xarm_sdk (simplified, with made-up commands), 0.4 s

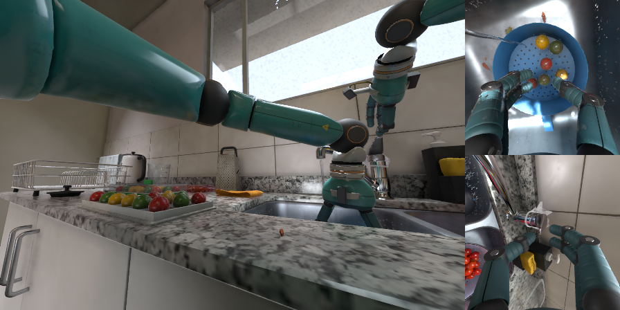R 717 -111 373, 82 0 -57, 57 -1 82, 21, tips 0 -20 145, 12 19 147, -12 19 147. L 594 2 87, 16 7 -98, -31 -94 -12, 31, tips 0 25 146, 12 -23 147, -12 -23 147. Base. Head 29 -9. Camera 165 41 228, 86 48 15, 49 -87 0
right.set_servo_cartesian([717.3, -110.8, 372.6, 124.4, -0.5, 89.6])
right.set_gripper_position(145)
right.move_thumb(0.0, -19.9, 145.2)
right.move_index(11.5, 18.6, 146.7)
right.move_middle(-11.5, 18.6, 146.7)
left.set_servo_cartesian([594.5, 1.9, 86.8, -173.3, -7.5, -18.9])
left.set_gripper_position(208)
left.move_thumb(0.0, 24.6, 145.5)
left.move_index(11.5, -23.2, 146.6)
left.move_middle(-11.5, -23.3, 146.9)
base.move(0.0, 0.0, 0.0)
head.move(29.1, -8.9)

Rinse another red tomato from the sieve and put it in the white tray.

right.set_servo_cartesian([717.6, -110.8, 372.4, 124.5, -0.5, 89.6])
right.set_gripper_position(147)
right.move_thumb(0.0, -19.6, 145.2)
right.move_index(11.5, 18.3, 146.3)
right.move_middle(-11.5, 18.3, 146.3)
left.set_servo_cartesian([597.8, 0.0, 82.7, -173.4, -7.5, -18.9])
left.move_thumb(0.0, 24.2, 145.4)
left.move_index(11.5, -23.3, 146.5)
left.move_middle(-11.5, -23.1, 146.9)
